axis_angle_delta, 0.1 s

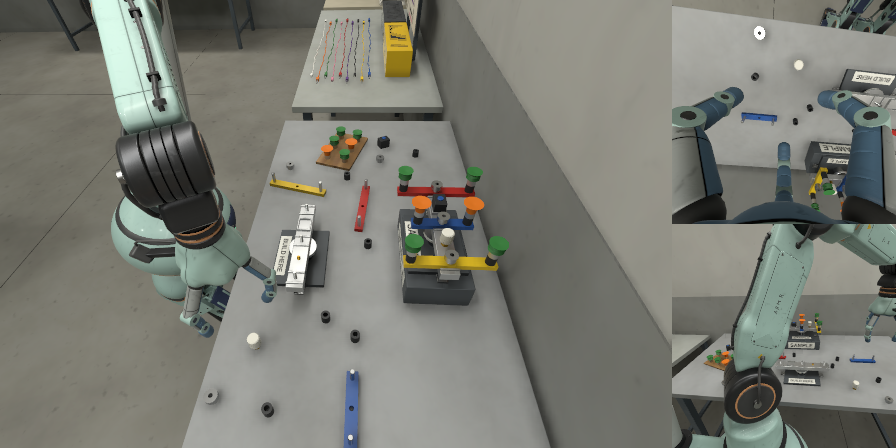R 255 -407 266, 0 0 -100, 39 92 0, 91, tips 0 -58 147, 44 25 147, -44 25 147. Base. Camera 450 -675 723, -8 68 -73, 100 8 -3

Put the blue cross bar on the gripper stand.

position: 3.0 -1.2 -2.2; rotation: 0.00 0.00 -1.00 10.0; gripper: 7.2; thumb: 0.0 0.8 0.0; index: -1.0 -0.6 0.0; middle: 1.0 -0.6 0.0
base: 0.0 0.0 0.0
